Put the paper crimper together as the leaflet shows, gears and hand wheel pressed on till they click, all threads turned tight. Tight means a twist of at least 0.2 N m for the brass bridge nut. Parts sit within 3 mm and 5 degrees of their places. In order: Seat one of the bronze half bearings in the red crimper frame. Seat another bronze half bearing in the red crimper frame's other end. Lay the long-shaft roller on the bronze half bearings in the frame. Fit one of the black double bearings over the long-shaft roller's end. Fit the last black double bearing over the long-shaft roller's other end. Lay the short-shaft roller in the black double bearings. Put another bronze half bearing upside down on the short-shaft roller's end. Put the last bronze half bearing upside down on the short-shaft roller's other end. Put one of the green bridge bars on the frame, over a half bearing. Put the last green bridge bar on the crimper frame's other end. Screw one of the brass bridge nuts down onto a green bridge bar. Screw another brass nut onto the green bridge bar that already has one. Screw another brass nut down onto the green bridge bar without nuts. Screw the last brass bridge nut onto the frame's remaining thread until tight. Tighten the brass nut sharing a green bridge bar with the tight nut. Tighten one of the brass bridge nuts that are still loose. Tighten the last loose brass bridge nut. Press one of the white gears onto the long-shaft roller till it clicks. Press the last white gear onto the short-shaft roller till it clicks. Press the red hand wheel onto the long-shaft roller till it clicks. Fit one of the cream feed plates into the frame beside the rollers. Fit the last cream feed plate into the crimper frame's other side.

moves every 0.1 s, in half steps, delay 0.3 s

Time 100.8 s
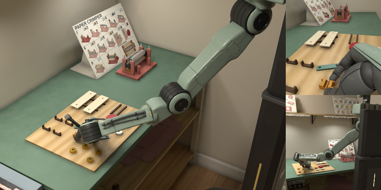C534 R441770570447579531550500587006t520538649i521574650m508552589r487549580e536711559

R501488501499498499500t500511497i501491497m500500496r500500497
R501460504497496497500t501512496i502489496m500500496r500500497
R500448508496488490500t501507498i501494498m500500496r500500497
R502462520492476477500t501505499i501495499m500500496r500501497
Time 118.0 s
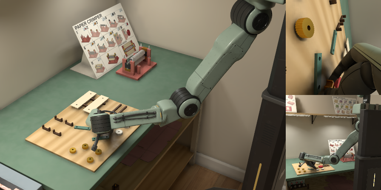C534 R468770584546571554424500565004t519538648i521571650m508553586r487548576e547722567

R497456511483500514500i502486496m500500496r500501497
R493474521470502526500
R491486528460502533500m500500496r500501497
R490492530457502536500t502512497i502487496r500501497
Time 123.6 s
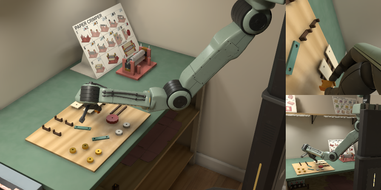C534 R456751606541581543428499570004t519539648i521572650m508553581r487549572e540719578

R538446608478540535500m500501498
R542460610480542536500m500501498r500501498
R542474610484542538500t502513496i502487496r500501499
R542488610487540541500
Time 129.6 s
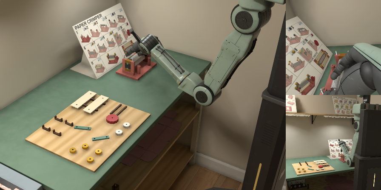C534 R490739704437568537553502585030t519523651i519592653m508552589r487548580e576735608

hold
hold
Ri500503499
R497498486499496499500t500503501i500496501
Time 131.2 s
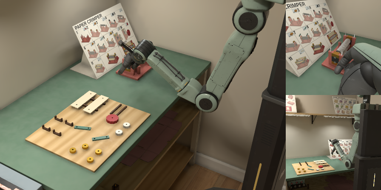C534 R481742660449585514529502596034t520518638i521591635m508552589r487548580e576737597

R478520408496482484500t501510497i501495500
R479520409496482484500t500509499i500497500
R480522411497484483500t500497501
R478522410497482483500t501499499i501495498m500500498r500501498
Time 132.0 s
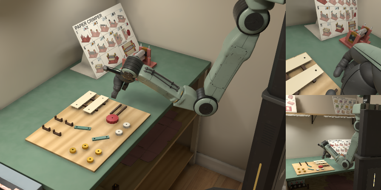C534 R472751619470596501504500600017t522529629i524577629m508552588r487549579e569736588

R479522409500482483500t500501500i500500501m499500500r500500499
R479522409500482483500t500501500i500499500
R479522409500484483500i500502501r500500501
R478520410500484486500i500501500
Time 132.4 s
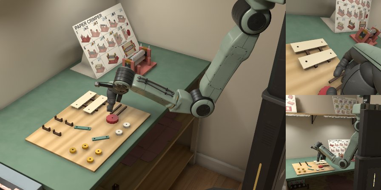C534 R468756599483599499491500600014t522532628i523578630m508552589r487548579e564733582

R479518412502484487500
R484516426502486487500
R488512445502488490500
R492508466500492494500
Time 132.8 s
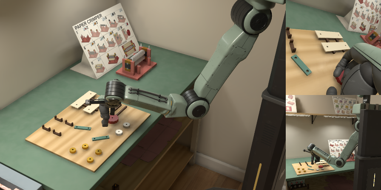C534 R464761579495600499479499598014t522533629i523580631m507552590r487548580e556729574

hold
R500500497
hold
hold
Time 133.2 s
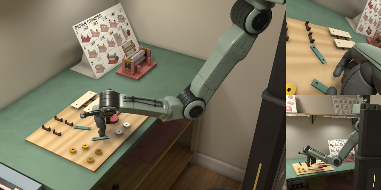C534 R462763571500600501474499596014t522533629i523580631m507552590r487548580e553727571

R494528500
R490554498
R493556498
R496544499t500502500i500498500
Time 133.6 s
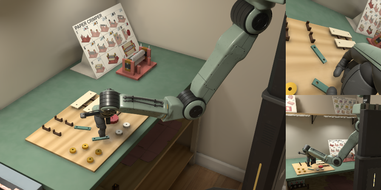C534 R462765570500600500474500596014t522533629i523580631m507552590r487548580e553727571

R500524500t500505500i500495500
R500506500
Ri500495500
Ri501495500
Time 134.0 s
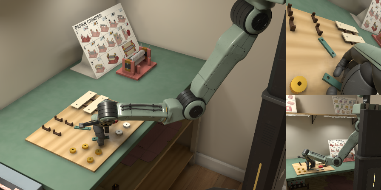C534 R461775570500600500474500596012t522535629i523578630m507552590r487548580e554727571

Rt500501500
Rt500501500i501495500
R501502499t500502500i500496500
Rt500503500i500496500
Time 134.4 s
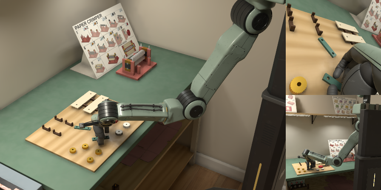C534 R461775571500600500474500597006t522538629i524574630m507552590r487548580e554727571

Rt500503500i500496501
Rt500499500i500499500
Rt500502499i500498499m501500498r500500498
Rt500502498i500497498m501500496r500500496
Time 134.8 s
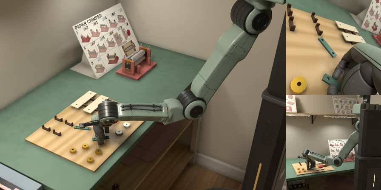C534 R461775571499600500474500596003t522540629i524571630m507552590r487548580e554727571

Rt500504499i500496499
Rt500503499m500500496r500500496
Ri501496499m500500497
Rm500500497r500501497
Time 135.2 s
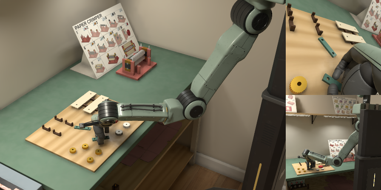C534 R461775571500600500474500596002t522540628i524571630m508552586r487548577e554727571

hold
Rm500501498
hold
R500494497
R500484497
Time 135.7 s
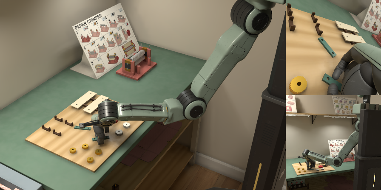C534 R461775571500600500474500596002t522540628i525571630m508552582r487549573e554727571

R500476500t500504498i500496498
R501470504500502500500t501505498i501495498m500500499r500501498
R507466527500504500500
R513466554499506499500t501506497i501494497m500500497r500501497
R521472582499510499500
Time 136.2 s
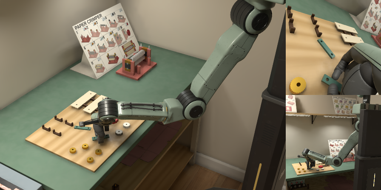C534 R461772570500600500474500596002t522540629i525570630m508553582r487549573e554727571

R526476602499514499500t501507497i501493497m500500497r500501497
R531480612499516499500
R530478615500516500500m500501498
R532478617500516500500
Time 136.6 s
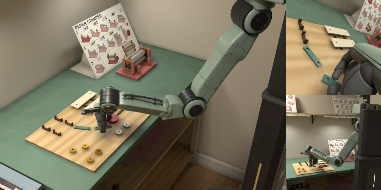C534 R464765581500600499478501598002t522540629i524570631m508553579r487551570e555729575

R530478615499516499500
R530480615499516499500
R529478616500516500500
R529478616500516500500
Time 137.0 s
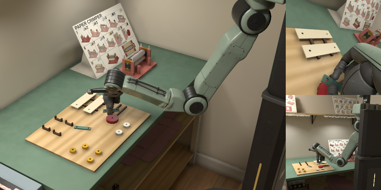C534 R470760606500600497490503599003t522540629i525570631m508554577r487551568e559731585

R530478615500516500500
R532476617500516500500
R530476615500516500500
R530478615501516499500
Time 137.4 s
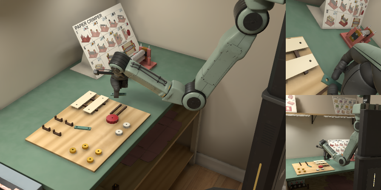C534 R478755635499600495504505600003t522540629i525570631m508554576r487551568e559731596

R529478616501516499500
R529478616500516500500
R530478615500514500500
R530478615500514500500
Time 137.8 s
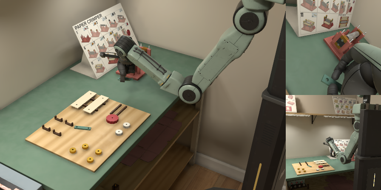C534 R485750661499600494516506599003t522540629i525570631m508554576r487551568e556728607

R530480615500516500500
R530484615501516501500
R529486616501516501500
R529490616499516501500
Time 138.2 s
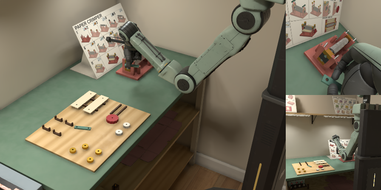C534 R491746684498600493526507596003t522540629i525570631m508554576r487551568e554724617

R530492618499516501500
R530496618501516501500
R529498616501516501500
R526498605501514501500
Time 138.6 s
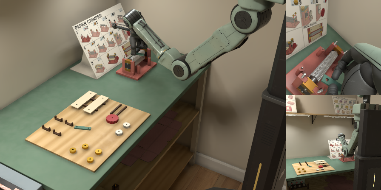C534 R497743709497600491537509592003t522540629i525570631m508554576r487551568e552716632

R522498590501512501500
R514510561501508501500
R506520533
R500516511503502500500
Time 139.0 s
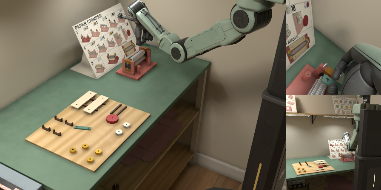C534 R504743735495599490548511587003t522540629i525570631m508554576r487551568e550704648

hold
hold
hold
R500500500501500501500
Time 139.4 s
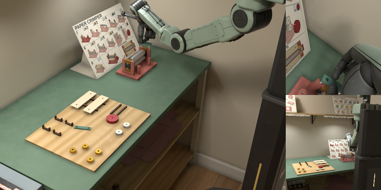C534 R507745744495599491552511585003t522540629i525570631m508554576r487551568e550698654

R501504501500502503500
R501508501500504503500
R500508500500504503500
R499508499
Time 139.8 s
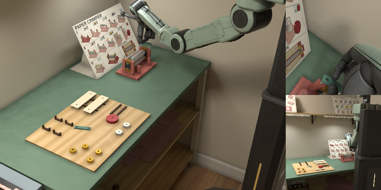C534 R506746744494599492552510585003t522540629i525570631m508554576r487551568e550698654

R500508500
R500508500
R501506499
hold
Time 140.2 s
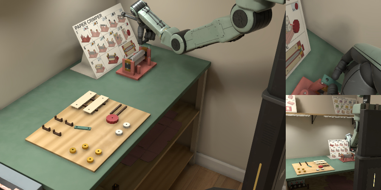C534 R506747744492599491554511584003t522540629i525570631m508554576r487551568e551698654

R500500500
hold
R500500500
R500506500
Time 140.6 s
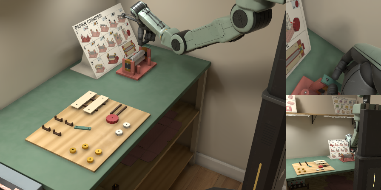C534 R506749744492599491553511584003t522540629i525570631m508554576r487551568e551699653

R500514500
R500518500t502507498i501493496m500500499r500500499
R500516500
hold
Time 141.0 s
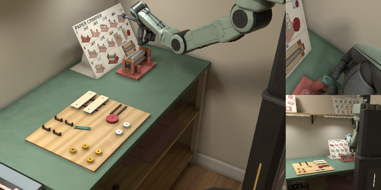C534 R506749744492599491553511584003t522540629i525570631m508554576r487551568e551699654

hold
R501502499501502501500t501505498i500495497
Rt500502499i500498499
Rt500499500i500501500
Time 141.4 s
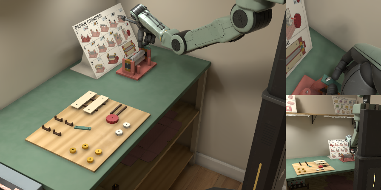C534 R506752744492599492553511584003t523540630i525569631m508554576r487551567e551699653

hold
Rt500498500i500501500
Rt500498500i500502500
Rt500496500i500503500
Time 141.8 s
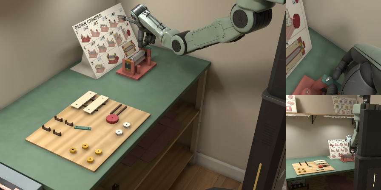C534 R507752744491599492554511583003t523540629i524570631m508554576r487551567e551700653

Rt500494500i499508500m500499504r500499504
Rm500498508r500497507
Rt500498500m500498509r500498509
R500494500m500499508r500499507
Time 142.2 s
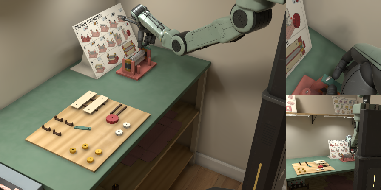C534 R507752744492599492554511583009t523536629i524574631m508554576r487551568e551700653

R499472499m500500506r500500505
R496450493i500501500r500500503
R484446466499498499500m500501502
R470460432499494496500r500500501
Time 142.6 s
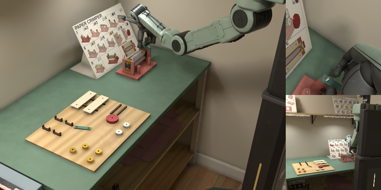C534 R506750744492599492554511583013t522534629i524579631m508552587r487549577e551700653

R458480404499492496500
R452496390499492496500m500500501
R452502387500492497500
R454506389501490499500
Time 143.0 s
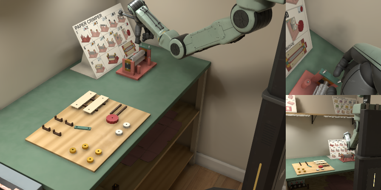C534 R502741734493599492552510585014t522534629i523580631m508553589r487549579e549702649

R455510387503488500500
R454512386501488501500
R452516387501488501500
R454518389503488500500
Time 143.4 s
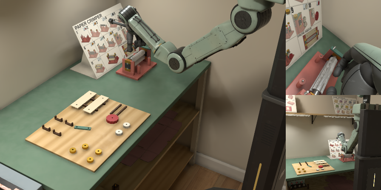C534 R491742706494600494545508589014t523533629i523580631m508552590r487549579e547714631

R454520389503488500500
R455522390501488501500
R455522390501488501500
R452520390501488501500
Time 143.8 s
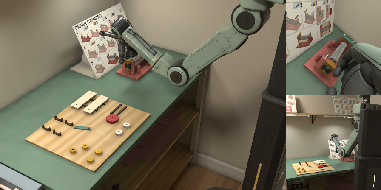C534 R480745682494600497536505593014t523533629i523580631m508552590r487549579e547720617

R454520392503490500500
R455522390501490499500
R455522390500490500500
R454520392500490500500
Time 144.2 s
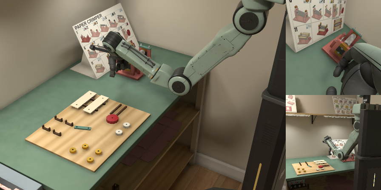C534 R470750657494600499528503596014t523533629i523580631m508553590r487549579e546723605

R454520392501492499500
R454520392501492499500
R454520392500490500500
R454520392500490500500
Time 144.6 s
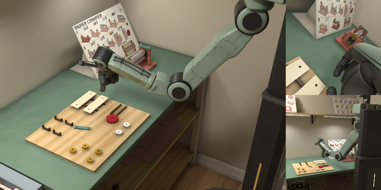C534 R461754636495600500522501598014t523533629i523580631m508553590r487549579e544723597

R454518392500492497500
R455518393499494496500
R458518402497496497500
R463516416497498497500
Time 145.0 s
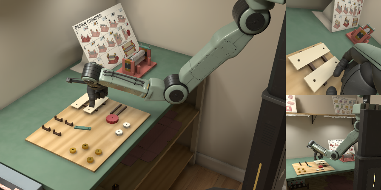C534 R450759609496600501515499599014t523533629i523580631m508553590r487549579e536717583

R473510437497498497500
R482506459
R492502480497498500500
R497500494
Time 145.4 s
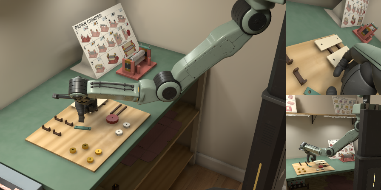C534 R443762591499600501513499599014t523533629i523580631m508552590r487549579e529709576

hold
R501500501500500500500
R500504500
R494528500
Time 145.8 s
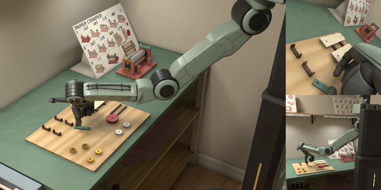C534 R441763587500600500512500599014t523533629i523580631m508552590r487549579e526706573

R491550503
R493554504
R496544501t500502500i500498500
R500524500t500505500i500495500
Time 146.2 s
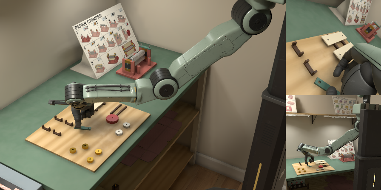C534 R440769588500600500512500599014t523533629i523580631m508552590r487549579e525704573

R500506500i500495500
Rt500503499i501495500
Ri501495500
Rt500501499i501495500
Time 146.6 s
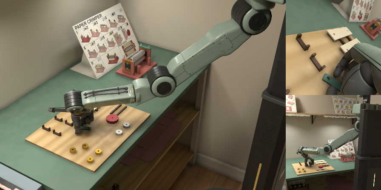C534 R440775588500600500513500599008t523537629i523576630m508552590r487549579e523702573

Rt500501500i500495500
R500502497t500502500i500496500
Rt500503500i500498500
Rt500499500i500499500
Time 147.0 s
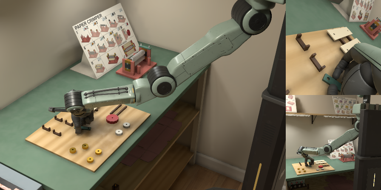C534 R440775588500600500513500599004t523539628i524571630m508552590r487549579e523702573

Rt500502499i500497499m500500498r500500499
Rm500500496r500500497
Rt500503499i500496499r500500496
Rm500500496
Rm500500496r500500497
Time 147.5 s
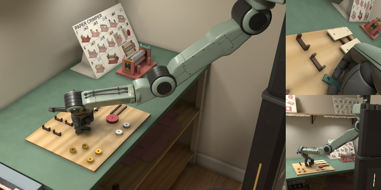C534 R440775588500600500513500599003t522540628i524571630m508553588r487549578e523702573

Ri501496499r500501497
hold
hold
R500494497
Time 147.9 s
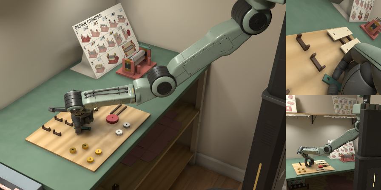C534 R440775588500600500513500599003t522540628i524570630m508553583r487549574e523702573

R500484497
R500476500t500504498i500496498m500500499
R503470506t501505498i501495498m500500498r500500499
R511466528500502500500t501506498m500501497r500501498
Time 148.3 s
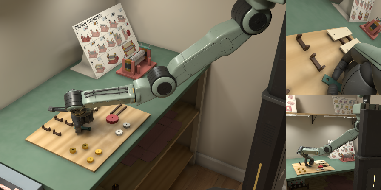C534 R440773587500600500512500599002t522540629i525570631m508553582r487550573e524703573

R520466553500506500500t501507497i501494497m500501497r500501497
R531472581497508500500
R539476604497510500500t501508497i501493497m500500497r500501497
R543478614497512500500
